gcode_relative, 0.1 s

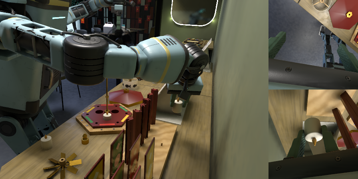R 595 -232 164, 3 41 -91, -100 7 0, 34. L 362 363 389, 0 0 -100, 0 -100 0, 110. Base. Camera 381 -861 468, 7 93 -37, 100 -6 4

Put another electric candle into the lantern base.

T1 G91 G1 X-5.3 Y20.6 Z14.3 A0.1 B0.0 C6.6 S24.3
